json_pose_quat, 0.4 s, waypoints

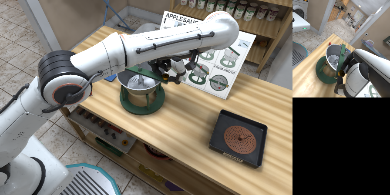R 657 -189 180, -1 4 -100, -3 100 4, 15, tips 24 41 155, 24 93 157, 8 61 105, -14 57 94, -31 55 85. Base. Camera 212 -464 729, 46 40 -79, 62 -79 -3
{"arm": {"position": [0.657, -0.189, 0.180], "rotation": [0.005, 0.015, -1.000, -0.019], "gripper": 0.015, "thumb": [0.024, 0.041, 0.155], "index": [0.024, 0.093, 0.157], "middle": [0.008, 0.061, 0.105], "ring": [-0.014, 0.057, 0.094], "little": [-0.031, 0.055, 0.085]}, "base": [0.000, 0.000, 0.000]}

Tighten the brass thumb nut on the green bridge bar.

{"arm": {"position": [0.656, -0.190, 0.179], "rotation": [0.005, 0.006, -1.000, -0.020], "gripper": 0.007, "thumb": [0.024, 0.048, 0.155], "index": [0.024, 0.088, 0.157], "middle": [0.008, 0.062, 0.105], "ring": [-0.014, 0.057, 0.093], "little": [-0.030, 0.055, 0.085]}}
